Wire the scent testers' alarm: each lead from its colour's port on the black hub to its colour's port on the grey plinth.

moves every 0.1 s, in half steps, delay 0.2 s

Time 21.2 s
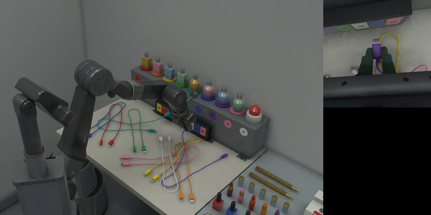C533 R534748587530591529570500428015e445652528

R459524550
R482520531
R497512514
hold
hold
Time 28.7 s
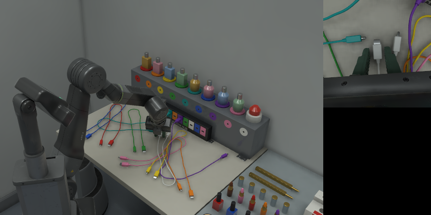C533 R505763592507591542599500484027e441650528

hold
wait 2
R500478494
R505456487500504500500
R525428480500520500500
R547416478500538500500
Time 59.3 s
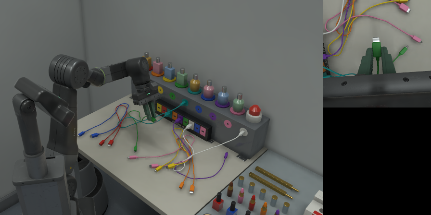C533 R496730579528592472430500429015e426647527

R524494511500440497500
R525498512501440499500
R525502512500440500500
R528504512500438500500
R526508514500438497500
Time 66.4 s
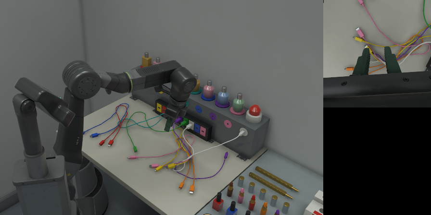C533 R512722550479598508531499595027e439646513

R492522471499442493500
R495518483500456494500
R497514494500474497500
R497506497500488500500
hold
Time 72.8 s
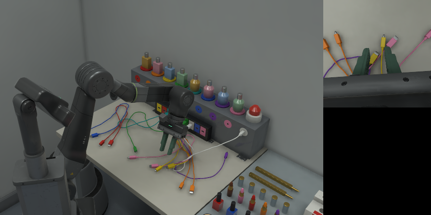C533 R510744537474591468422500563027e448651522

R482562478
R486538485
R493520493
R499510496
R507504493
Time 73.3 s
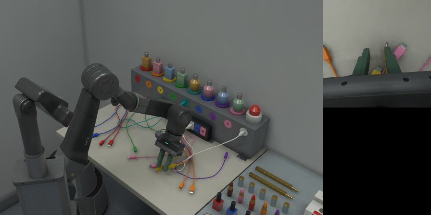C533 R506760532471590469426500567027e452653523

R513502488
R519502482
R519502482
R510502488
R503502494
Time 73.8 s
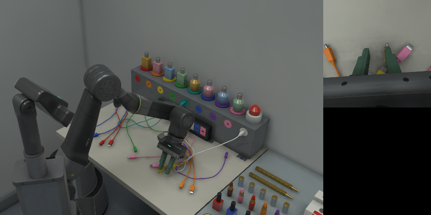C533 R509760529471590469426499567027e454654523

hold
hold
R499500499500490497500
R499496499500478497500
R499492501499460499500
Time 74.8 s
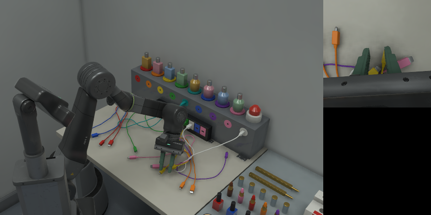C533 R510758529488591460404500529027e449652523

R498492504500438500500
R498492504500438500500
R497492506500438500500
R497492506501438499500
R497492506501436499500
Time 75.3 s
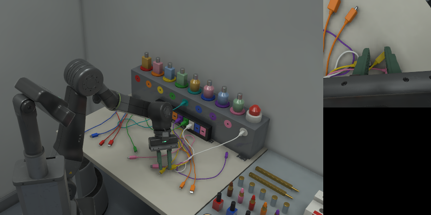C533 R510756530512591460404500471027e440648520

R498492504500436500500
R498492504500438500500
R498494504500438500500
R497494506500438500500
R497494506500438500500
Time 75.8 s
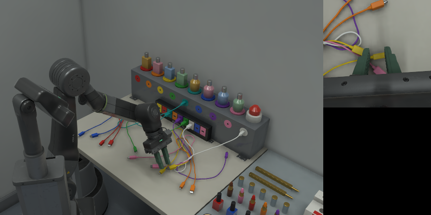C533 R510755532532591474436500423027e430644513

R497492506500438500500
R497492506500436500500
R498494504500436500500
R500494506500436500500
R498496507500438500500
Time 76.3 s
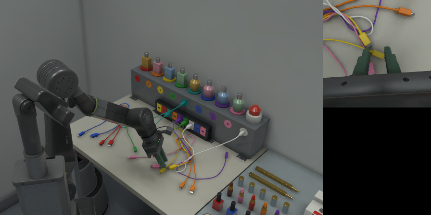C533 R510753533541591496489500401027e422642506

R498494507500438500500
R497494506499436501500
R498494507499436501500
R498494507499436501500
R498494507500436500500
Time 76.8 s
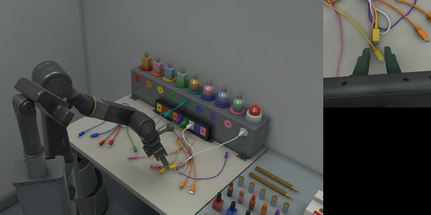C533 R510752535536591519545500411027e419641501

R497496506500434500500
R497496506499434499500
R498496507499436499500
R498494507500436500500
R498496507499436501500
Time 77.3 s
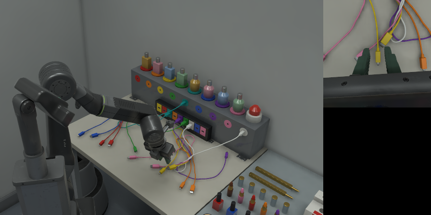C533 R510751536520591535587500451027e423641501

R497496506499436499500
R497496506499436499500
R497494506500436500500
R498496507500438500500
R498496507500438500500
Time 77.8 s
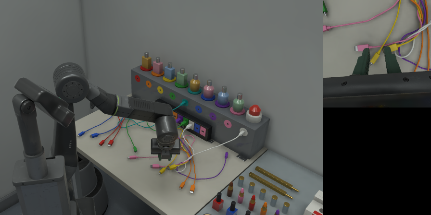C533 R510750538497592540600500507027e433643503

R497496506499436499500
R497496506499436499500
R497496506500438500500
R498496507500438500500
R498496504499438499500
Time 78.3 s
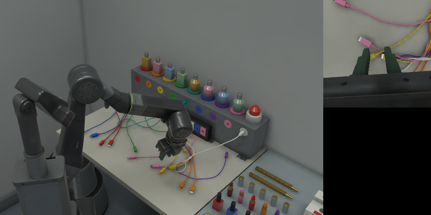C533 R509749539476592531579500561027e443647507

R497498506499438499500
R497498506500436500500
R498498504500436500500
R498496504500438500500
R497498503500440500500
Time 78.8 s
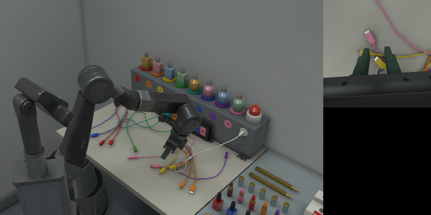C533 R509748541463592513532500595027e450650513

R497498503500454500500
R497500500500470500500
R499498499500484500500
hold
hold
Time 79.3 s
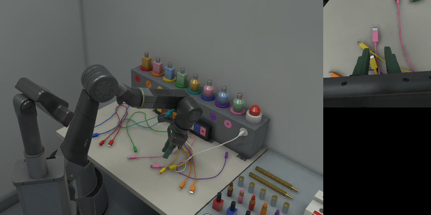C533 R509748541461592497491500600027e452652518

R497500500
R497502500
R490516498500504506500
R480534497498508510500
R475546496498506510500
R473548495500504506500
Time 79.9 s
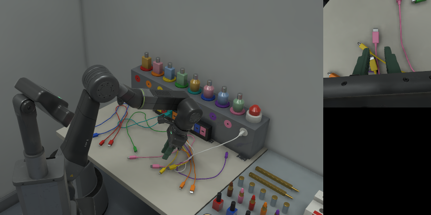C533 R508750541458591497492500600027e453653519

R476542498
R482532498
R486524500
R490516498
R494508500
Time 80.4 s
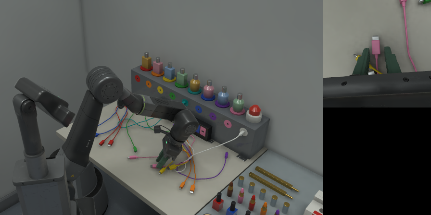C533 R503761540455589498494500600027e456654520

R497502500
hold
R497498500500500500473
hold
hold
hold
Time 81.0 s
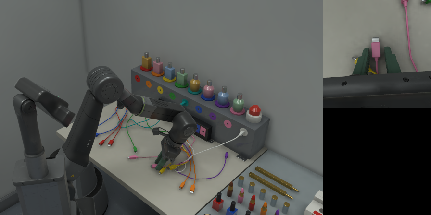C533 R502763540455589498494500600027e456655521

hold
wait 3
R503480500
R510456502
R521422505
R528398509500502500500
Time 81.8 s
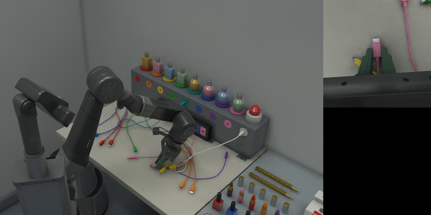C533 R502762540455589498494500600015e456654520

R533392515500516500500
R535400520500530500500
R533420521500546500500
R529440522500556500500
R526458522500560500500
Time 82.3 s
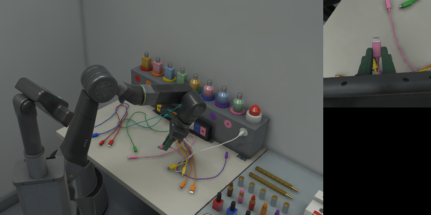C533 R510737543456590502505500600015e452652517

R523468522500560500500
R523476522501560499500
R520482522501562499500
R520488522501562501500
R520490522501560501500
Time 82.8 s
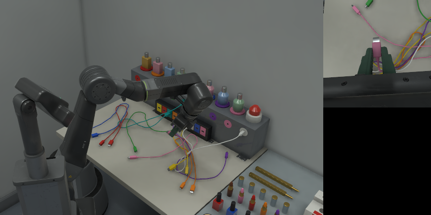C533 R517726549463590525556500583015e451650513

R520494522500560500500
R518498522499560499500
R518502525500560497500
R520506525501560499500
R520510525500562500500
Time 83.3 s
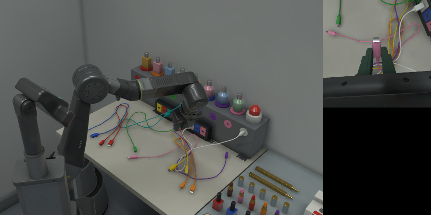C533 R523725555482589541591500541015e446648510

R522512526500562500500
R520516528500560500500
R522522529500560500500
R523530530500560500500
R526536533501560499500
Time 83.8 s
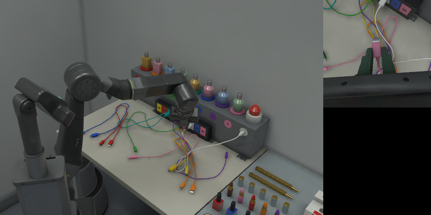C533 R529728562506589545599500486015e440646510

R533548538501560499500
R537562542499556499500
R537574545500538500500
R534576542
R527560529
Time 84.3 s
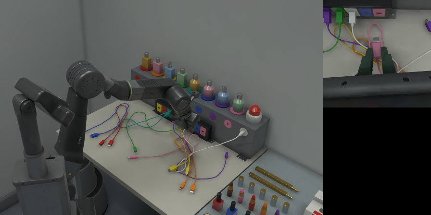C533 R538739572529589535577500437015e443648518

R515538516
R504514507
hold
R499498499
hold
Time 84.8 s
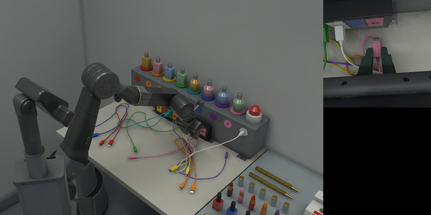C533 R544753579531589533573500432015e452654526

hold
hold
R507498507
R515498516
R516500520
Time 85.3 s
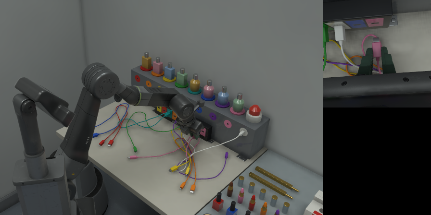C533 R544753579531589533573500432015e452654526

R514500517
R511498515
R510498510501500499500
R510498510
R510498510
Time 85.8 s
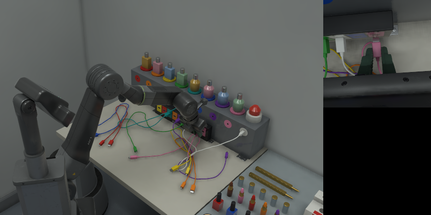C533 R548753583531589533573500432015e455657529

R512498516
R515498519
R514498517
hold
R505498506
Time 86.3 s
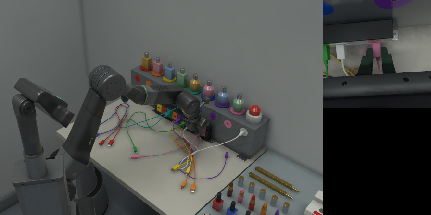C533 R550753585530590532573500432015e457659531

R500498500
R497498500502500496500
hold
R499498501
hold
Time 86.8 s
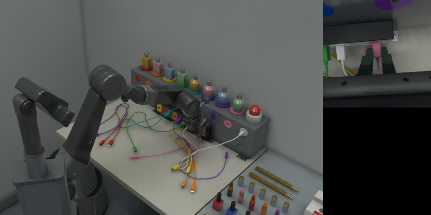C533 R550753585531589533573500431015e457658531

R499498501501500499512
hold
hold
hold
R497496497
R492480491
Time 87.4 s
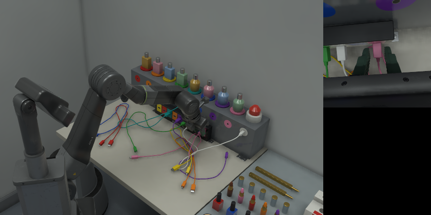C533 R550753585532589533573500431027e457658531

R485460484
R474428472500496500500
R466408463499488501500
R466406458497470503500
R470422457496450504500
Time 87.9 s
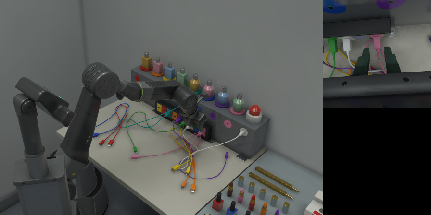C533 R546742581531589534574500433027e452654526

R476440457493442504500
R479454460493440504500
R480466461491440503500
R483474461493440501500
R487480463493440501500
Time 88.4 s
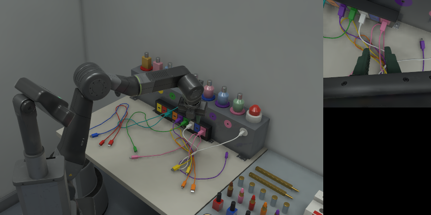C533 R540725570511591539596500473027e447650517

R488484464493440501500
R488488464492440500500
R488490464493440498500
R490492466494440497500
R491496467493440496500
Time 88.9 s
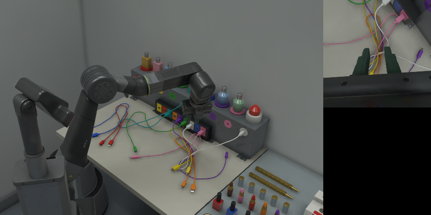C533 R537721560491594533596500528027e452652516

R491498467493442496500
R491500467493442496500
R493504466493440496500
R493506469495440494500
R492508471497440494500
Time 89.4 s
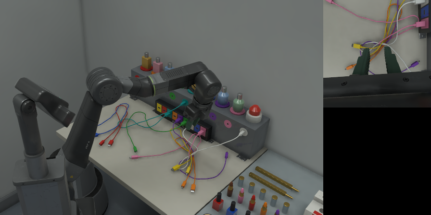C533 R535720551480596519568500574027e456654516

R494508473497440494500
R495512472496442493500
R495516474497442491500
R495518477499440493500
R495520483499442493500
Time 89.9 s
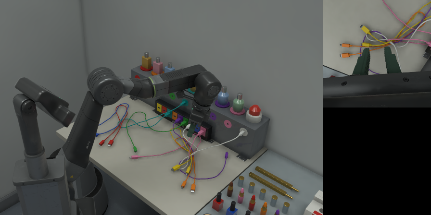C533 R534723544479598504519500598027e457654517

R496518490500456494500
R497514494502470496500
hold
R500502500499496499500
hold
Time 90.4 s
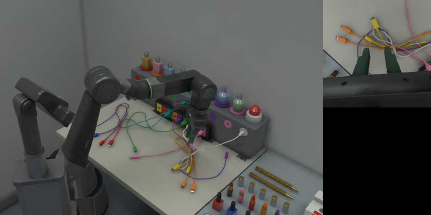C533 R533728540484599497479500598027e455653517

R497500500500500500500
R496500498501502501509
R492512497500504506500
R486528497497508511500
R476556495497512514500
